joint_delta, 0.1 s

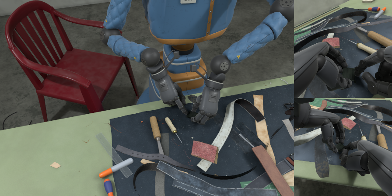R joints 6 26 -17 118 31 -70 51, 440 -159 22, -9 56 -82, 96 -17 -22, 0, tips 35 77 94, 29 108 122, 6 40 65, -13 38 59. L joints 80 0 -110 72 43 -40 93, 533 -133 16, -13 -32 -94, -97 23 6, 25, tips 14 -10 123, 24 -54 121, 6 -49 117, -14 -42 56. Torso joints 332. Camera 1084 -437 813, -65 14 -75, 23 97 -2

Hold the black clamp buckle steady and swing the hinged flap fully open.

R510498496481515512485500t500500500i500503499m500499500r500500500 L483497497497471504519485t503491500i499517491m500493505r500500501
